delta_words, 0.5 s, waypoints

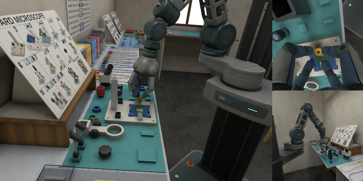R 45 356 725, -13 99 -7, 49 1 -87, 34, tips 0 -26 157, 26 0 157, 0 26 158, -26 0 158. Base. Camera 1215, 3 43 90, 100 -7 0

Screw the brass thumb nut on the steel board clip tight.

R left 1 down 6 near 1 tipaway 7 ccw 47 tipright 3 open 1t500501500i500500500m500499500r500500500
